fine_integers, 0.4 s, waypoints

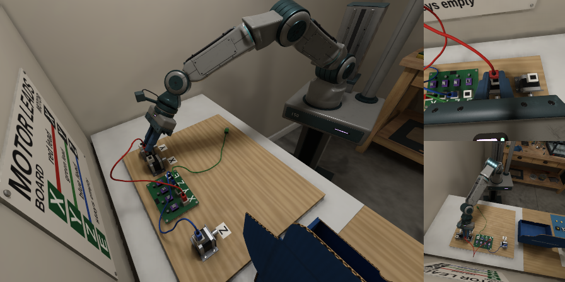R 791 -311 981, 63 -14 -76, -24 -97 -2, 16. Base. Camera 977 163 1397, -53 -52 -67, -66 75 -5
79072,-31085,98084,28627,-3534,10605,1574,0,0,0

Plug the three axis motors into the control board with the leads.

78889,-30976,96754,28637,-3469,10510,0,2,-1,1
